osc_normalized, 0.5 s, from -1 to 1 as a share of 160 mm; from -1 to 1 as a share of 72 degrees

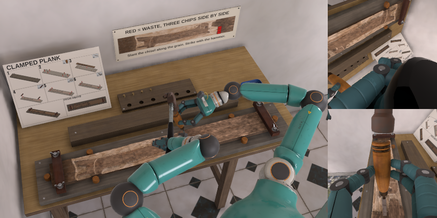R 521 -246 200, 51 77 -38, 83 -55 1, 24, tips 0 -20 145, 12 21 146, -12 20 146. L 482 -60 260, 79 8 -60, 45 59 67, 0, tips 0 2 139, 12 34 63, -12 33 63. Base. Camera -7 528 1376, 40 -50 -77, -78 -62 0

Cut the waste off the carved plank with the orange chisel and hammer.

[0.000, 0.000, 0.000, 0.000, 0.000, 0.000, 0.85, 0.000, 0.000, 0.000, 0.000, 0.000, 0.000, 0.000, 0.000, 0.000, 0.013, 0.023, 0.060, -0.025, -0.014, 0.010, 1.00, 0.000, 0.000, 0.000, 0.000, 0.000, 0.000, 0.000, 0.003, 0.000, 0.000, 0.000, 0.000]
